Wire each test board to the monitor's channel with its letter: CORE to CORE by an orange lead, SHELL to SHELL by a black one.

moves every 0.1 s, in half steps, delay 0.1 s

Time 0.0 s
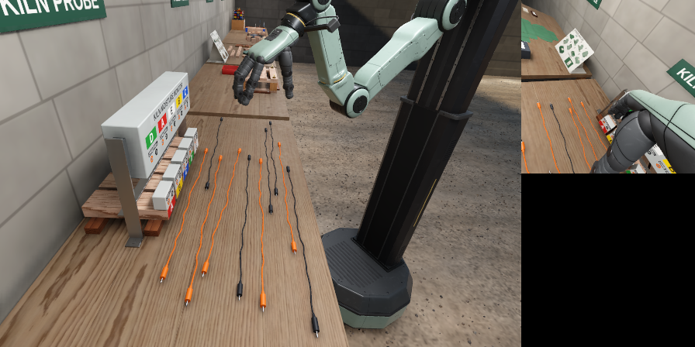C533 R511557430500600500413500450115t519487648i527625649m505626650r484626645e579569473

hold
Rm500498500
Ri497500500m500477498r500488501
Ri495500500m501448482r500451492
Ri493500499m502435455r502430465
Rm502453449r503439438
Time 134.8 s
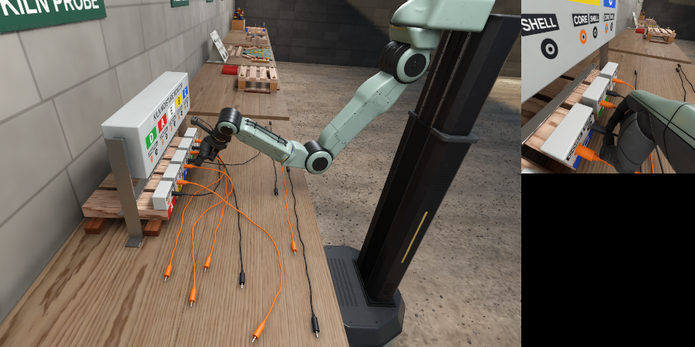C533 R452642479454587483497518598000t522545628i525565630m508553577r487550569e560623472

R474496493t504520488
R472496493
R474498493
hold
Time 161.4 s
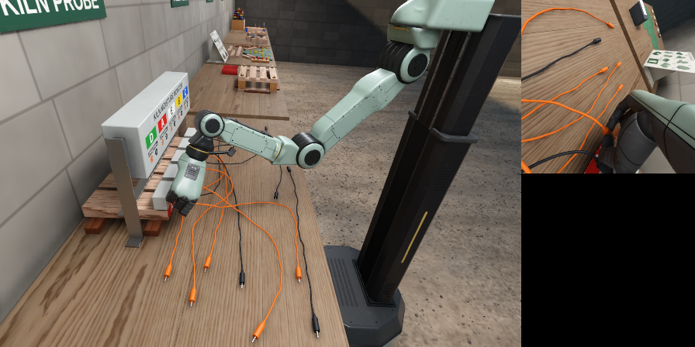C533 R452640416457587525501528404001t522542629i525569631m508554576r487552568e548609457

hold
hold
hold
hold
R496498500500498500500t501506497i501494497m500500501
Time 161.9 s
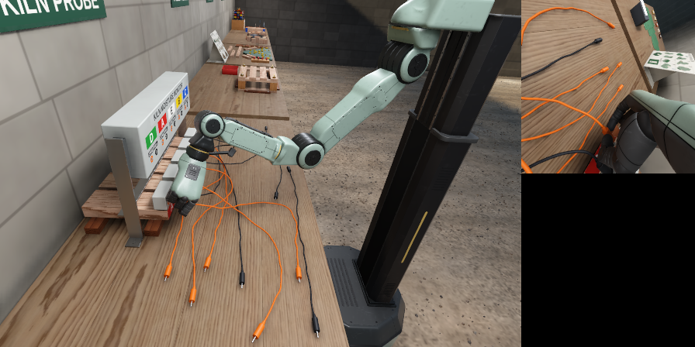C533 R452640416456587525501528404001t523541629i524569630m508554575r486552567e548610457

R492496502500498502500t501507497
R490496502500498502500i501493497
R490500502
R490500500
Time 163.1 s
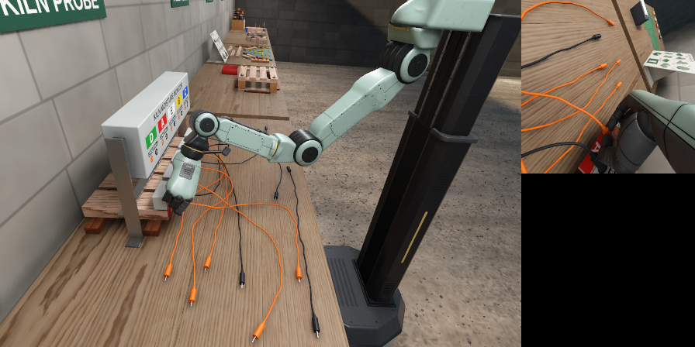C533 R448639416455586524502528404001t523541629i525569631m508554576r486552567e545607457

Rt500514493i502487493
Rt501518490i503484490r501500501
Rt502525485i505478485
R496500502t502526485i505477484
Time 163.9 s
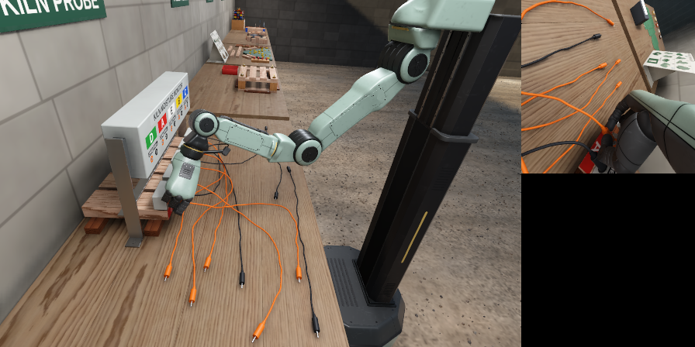C533 R448639416455586524502528404001t523541629i525568631m508554576r487552568e545607457

R492500502
R488500502
R488498502
R490498502
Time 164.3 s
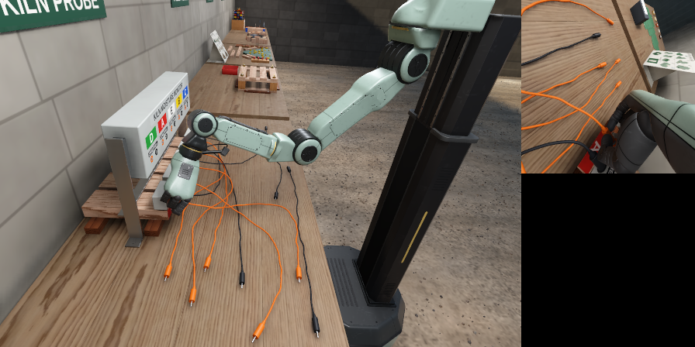C533 R447640416456586524503528404001t523541630i524568631m508554576r487552568e544606457

R488498504
hold
hold
Rt501521488i504482488
R488498504t500508497i501493497
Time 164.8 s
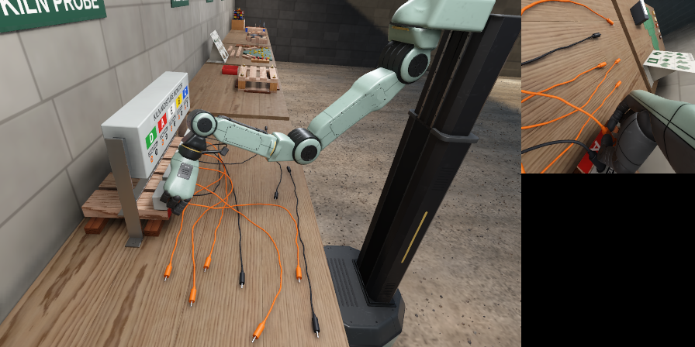C533 R447640416456586524503528404001t524541630i524568631m508554576r487552568e544606457

R488500504t500499500i500500501
R492502504i500501500
R508504504t499498500
R524506503t499505498i501496498m500498513r500497512
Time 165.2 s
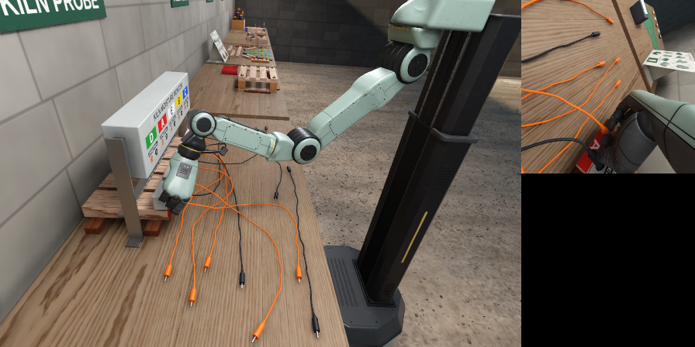C533 R446639416455586524502528404002t524541630i524569631m508554576r487552568e544605457

R532506501t500514494i502487494m500498510r500497509
R528506501t501518491i503484491m500499504r500499503
R516504500t503514493i503487493m500500496
Rt501509495i502491495
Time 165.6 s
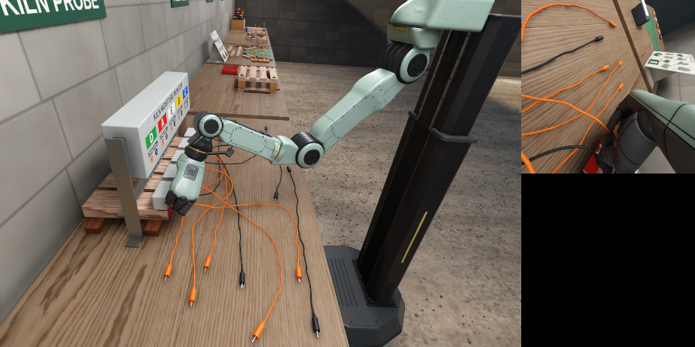C533 R451641417455586524502528404000t522545628i525566630m508552585r487549576e548610458

R500500498t502511495i502489494m500500496r500501497
R500498498t501513494i501487493m500500496r500501497
R494496498t502515492i502485491r500501497
R490496500t502518490i501483489m500501497r500501497
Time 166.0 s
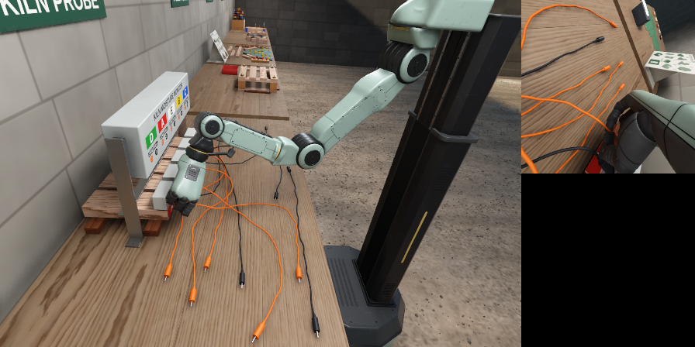C533 R451641417455586524502528404000t523546628i528565630m508552579r487550571e548610458

R484498502t502520489i501482488r500501497
R482500504
R478500505m500501499
R474502507
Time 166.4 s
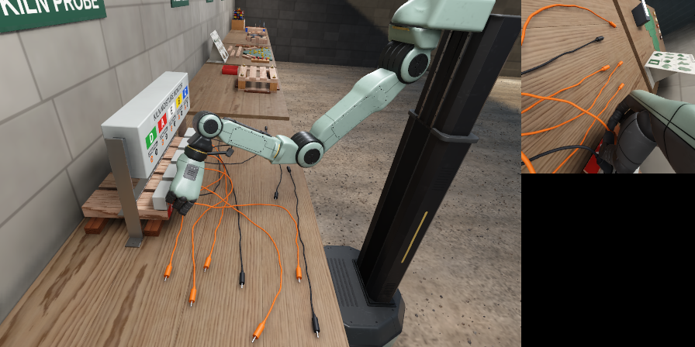C533 R450641417456586524503528404000t523546627i526564629m508553577r487551568e547609458

R470502507
R468500507
hold
R476496505
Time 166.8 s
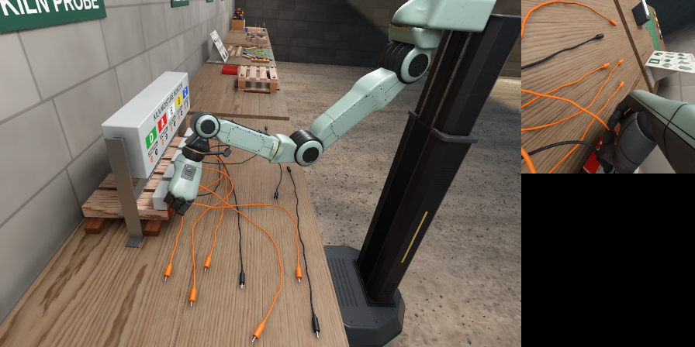C533 R449641417456586524503528404000t524547626i526565629m508554576r487551568e546608458

hold
hold
R482498506t501516492i503484491m500500501r500500501
R488498504t500506498i501495497m500499506r500498505
R494498502t499494502i499507501m500498509r500500508
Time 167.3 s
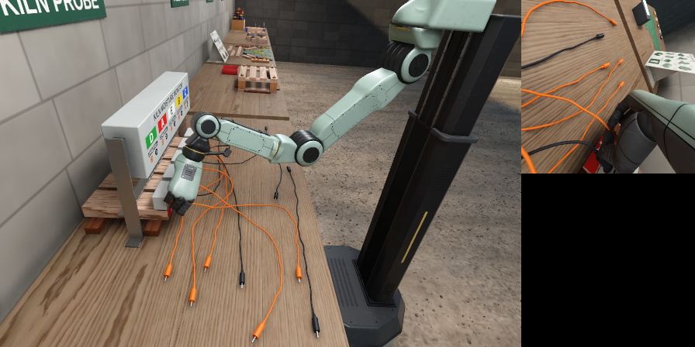C533 R449641417455586524503528404000t524547626i526565629m508554576r487551568e546608458

R498498502t498490503i498512502m500500507r500498510
R502496500t498488503i498512501m500500507r500498508
R504494500i498509501m500500506
R506490500i500502500
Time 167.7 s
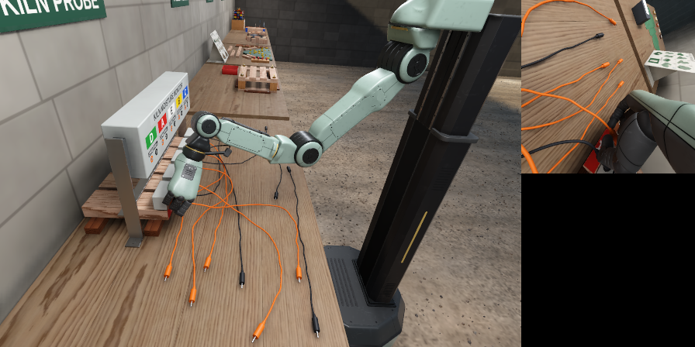C533 R449641418455586524502528404007t522538628i524575630m508553585r487549578e546609458

R508488500t501500500i500499500
R512484502500502500500t500501500
R516480508500504500500
R526476519498510502500
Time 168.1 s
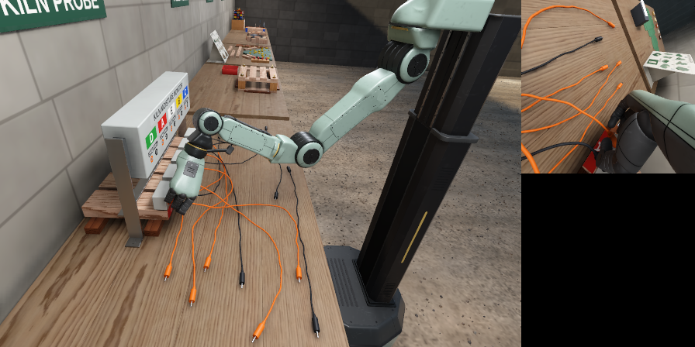C533 R451638418455586524502528404011t522535629i524577630m508552590r487548580e547609458

R535476531498518502500
R541480545498524502500
R545486555498530504500
R548490559498532504500
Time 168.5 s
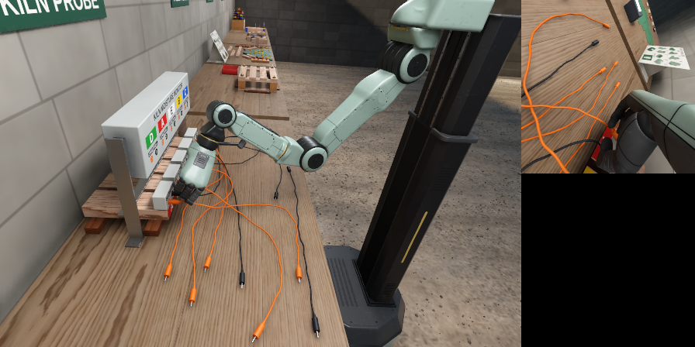C533 R458633424457586528490526404010t522536629i524577630m508552590r487548580e553615461

R548490559498532504500
R548492559498534506500
R548494561498534506500
R550494561498534504500
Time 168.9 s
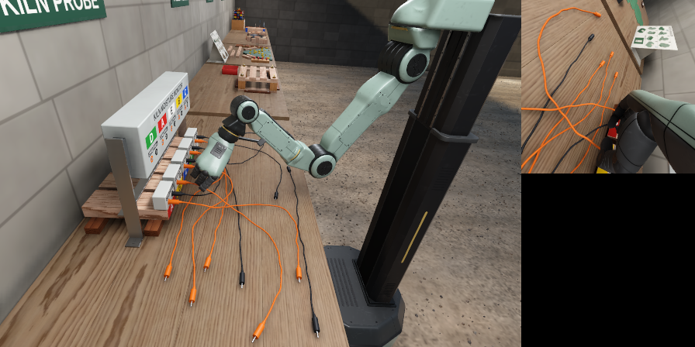C533 R469631437461585536465522409010t522536629i524577630m508552590r487548580e563624466

R550496561498534504500
R548498561498534504500
R548498561498534504500
R548498561498534504500
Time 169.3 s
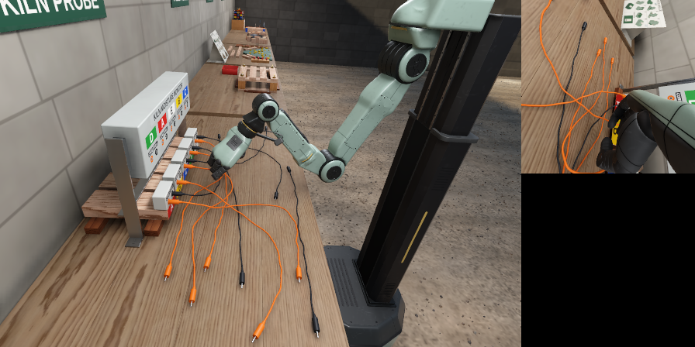C533 R480630451467585542443518420010t522536629i524577630m508552590r487548580e574631470

R548500561498534504500
R548500561498534504500
R548502561498534504500
R548504563498534504500
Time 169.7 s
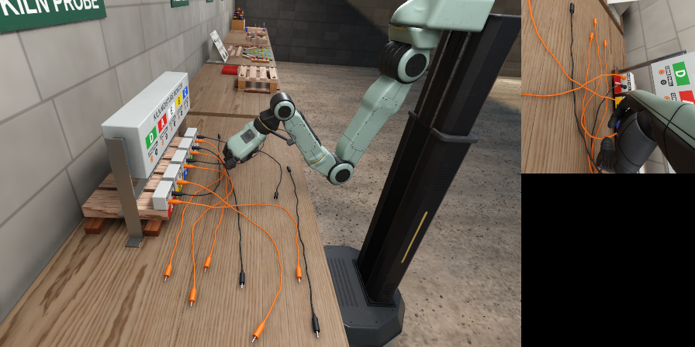C533 R492629465476585547424513436010t522536629i524577630m508552590r487548580e584635474

R548504563498534504500
R548506561498534506500
R546506561498534506500
R546506561498534504500
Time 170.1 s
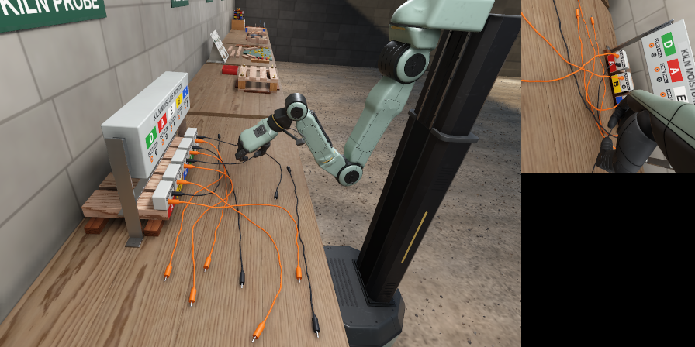C533 R503630479484586549410508458010t522536629i524577630m508552590r487548580e595639478

R548508563498534504500
R548510563498534504500
R548512561498534504500
R543510555498530504500
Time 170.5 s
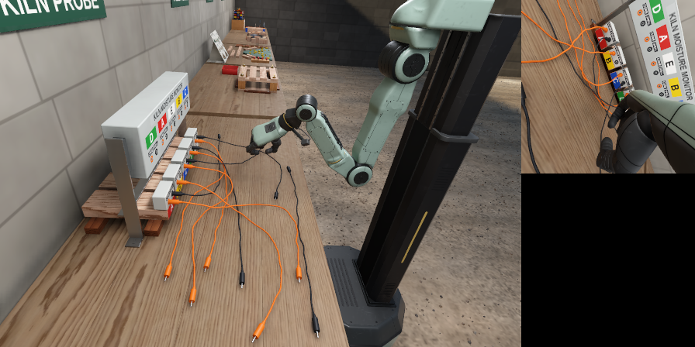C533 R514632492494587549402503482010t522536629i524577630m508552590r487548580e606640480

R535508547498524504500
R525508533500518502500
R515506520500512500500
hold
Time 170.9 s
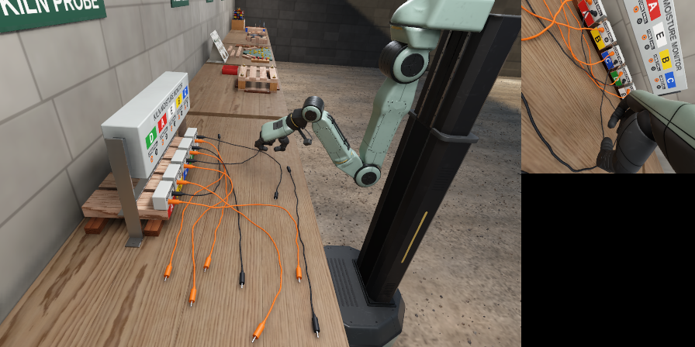C533 R522634503501588548400500501010t522536629i524577630m508552590r487548580e614641482

R502500502
R500500500502500500500
hold
hold
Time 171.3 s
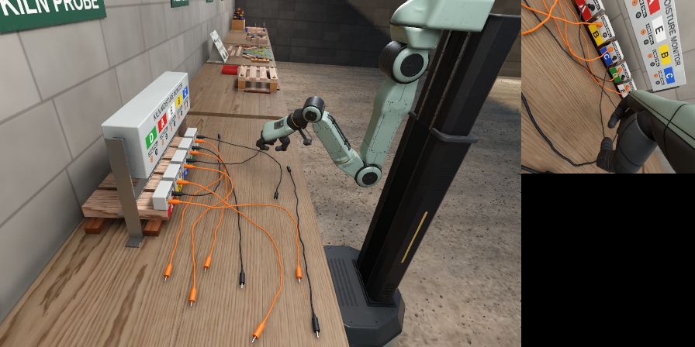C533 R523634504502588548400500503010t522536629i524577630m508552590r487548580e615641482

B499500500
B491500500
B478500500
B466500500
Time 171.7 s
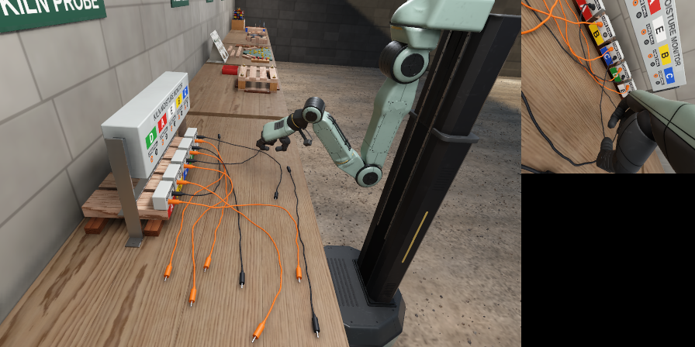C533 R524635504502587548400501503010t522536629i524577630m508552590r487548580e616641482

B461500500
B463500500
B474500500
B489500500
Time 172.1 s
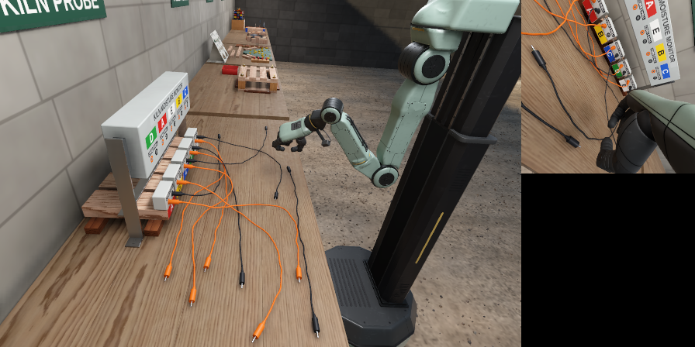C533 R541634504502587548400500503010t522536629i524577630m508552590r487548580e632641482

hold
hold
hold
hold
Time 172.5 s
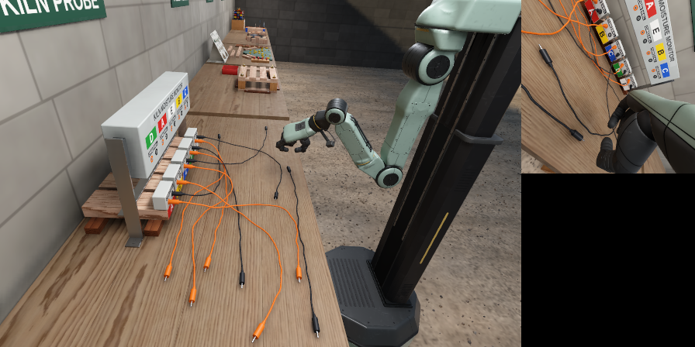C533 R543635504502587548400500503010t522536629i524577630m508552590r487548580e635641482

hold
hold
hold
R500512500i500501500
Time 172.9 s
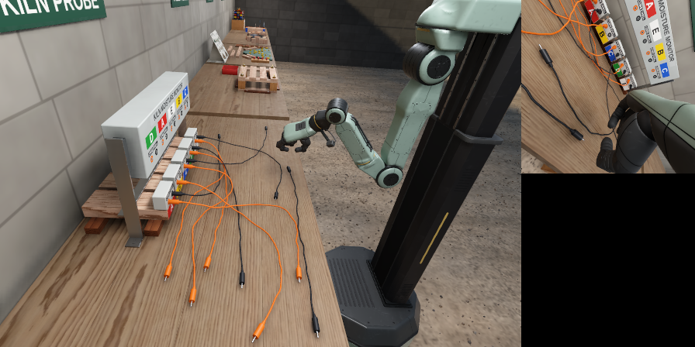C533 R543634504502587548400500503010t522536629i524577630m508552590r487548580e635641482

R502524500
R500536500t500499500
R498544500
R498540500
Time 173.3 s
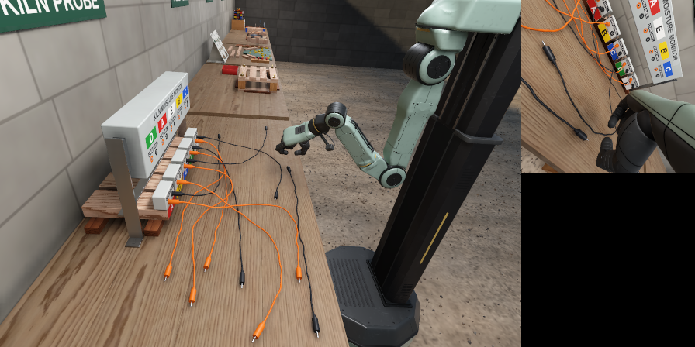C533 R543639504502587548400500503011t522536629i524578630m508552590r487548580e639641482

R500528500
R500514500
hold
hold
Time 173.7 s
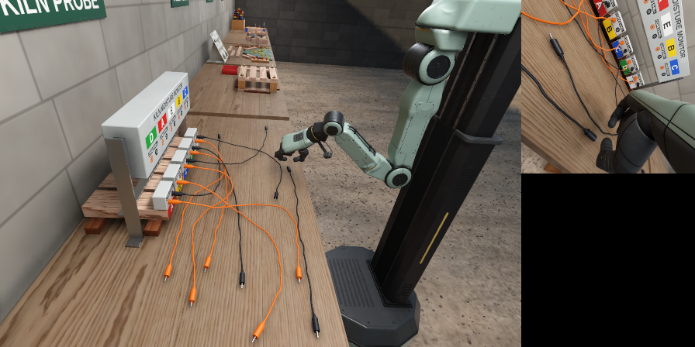C533 R543646504502587548400500503011t522535629i524578630m508552590r487548580e643641482

hold
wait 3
R502518500
R502538500
R502548502
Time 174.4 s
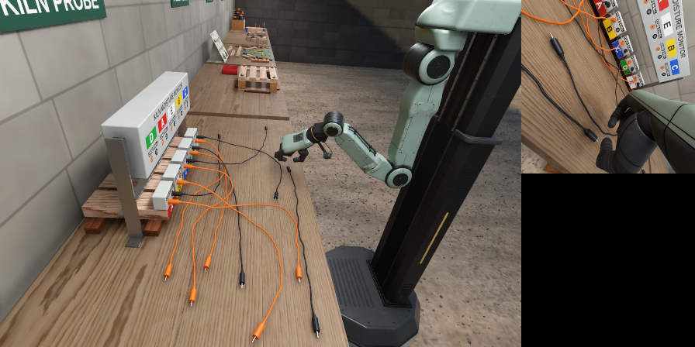C533 R543647504502587548400500503011t522535629i524578630m508552590r487548580e645641482

R502548502t500502500i500498500
R500536500t500505499i500495500
R500522500500500502500
R500510500t500503500i500495500
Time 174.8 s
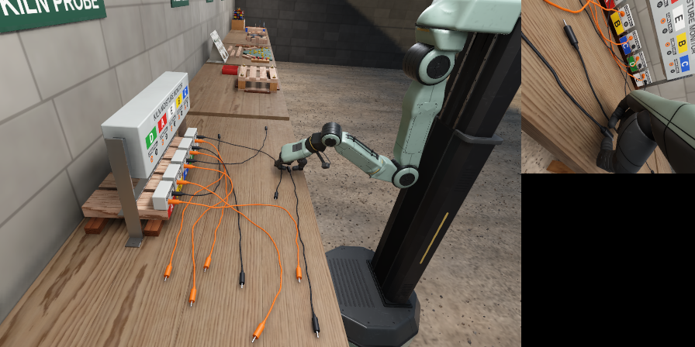C533 R543657504502587548400500503009t522536629i524576631m508552590r487548580e650640482

Ri500495500
Rt500501500
Rt500502500i500496501
Rt500503500i500496501
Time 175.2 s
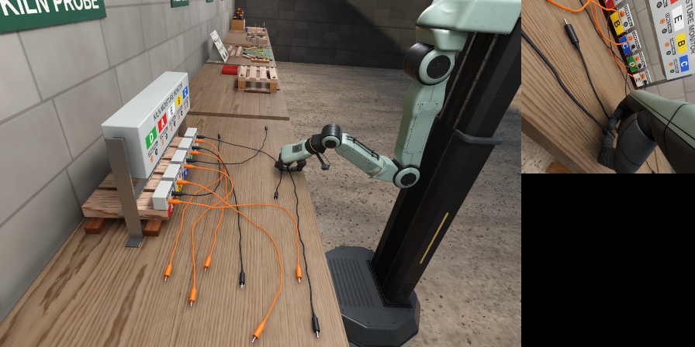C533 R543657504501588548400499504003t522540629i524571630m508552590r487548580e651640482

Rt501500500
Rt501503498i501496498m500500499r500501498
Rt501509495i501492495m500499496r500500496
Rt501513493i502489493
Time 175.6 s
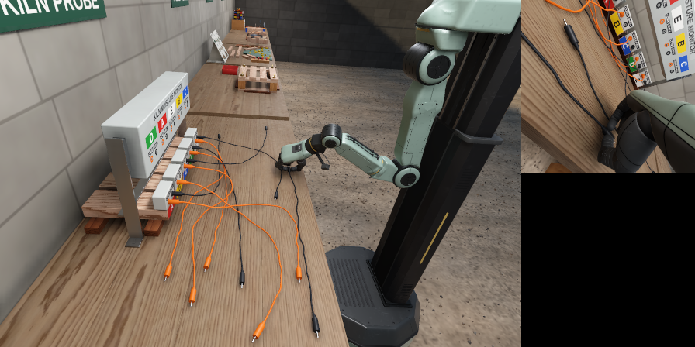C533 R543657504501588548400499504002t522540629i524570630m508552590r487548580e651640482

Rt501514494i502488494m500500496r500500496
Rm500500496r500500497
R502504500t501512495i502488495m500500496r500500497
R502500500i502489495m500500496r500500497
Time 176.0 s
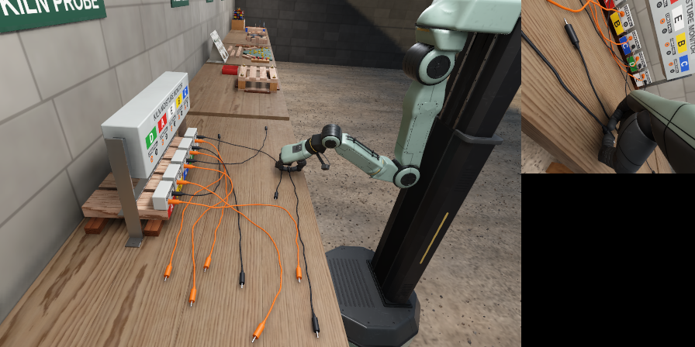C533 R543657504501588548400499504000t522542628i524570630m508552584r487548575e651640482

R502490500t501511495m500500496r500501497
R500478498m500500496r500501497
R498464494500494500500t501507497i501493497m500500496r500501497
R496454486498486500500t501504498i501495498m500501497r500501497
